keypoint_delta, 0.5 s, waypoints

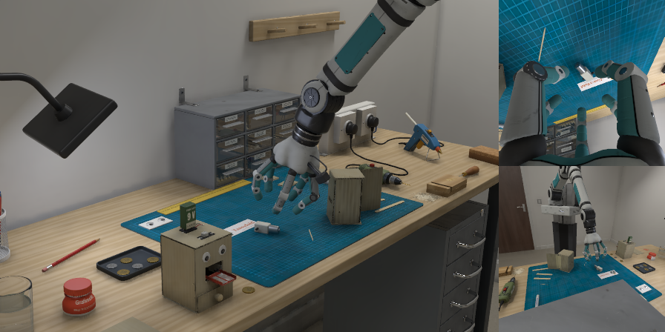R 70 533 1422, -33 93 15, -85 -36 39, 75, tips 0 -45 146, 43 -14 146, 27 37 147, -27 37 147, -43 -14 146. Camera 618, 0 31 95, 100 -1 0

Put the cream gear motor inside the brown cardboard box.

R491542495474490511526512486t500515500i487504500m491488500r509488500l513504500
